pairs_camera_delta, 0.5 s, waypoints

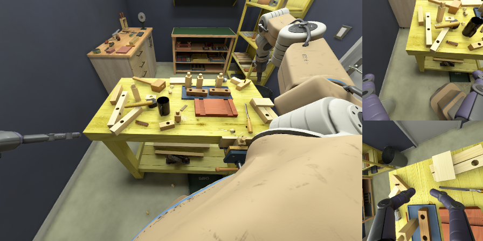R 454 -250 711, 40 37 84, -22 93 -30, 30, tips 0 -23 146, 0 23 147. L -418 52 373, -6 4 100, 100 -6 6, 126, tips 0 102 126, 0 -102 129. Base. Head -40 48. Camera 1453, 0 -67 -75

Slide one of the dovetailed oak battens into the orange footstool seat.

R: position x=+0 y=-1 z=+0 rotation rx=+0.1 ry=+0.0 rz=-0.1 grip=-1 thumb thumb_x=+0 thumb_y=+0 thumb_z=+0 index index_x=+0 index_y=+0 index_z=+0 | L: position x=-1 y=+0 z=+0 thumb thumb_x=+0 thumb_y=+0 thumb_z=+0 index index_x=+0 index_y=+0 index_z=+0 | base forward=+73 left=-11 turn_left=+9.9 | head pan=+0.1 tilt=+0.0
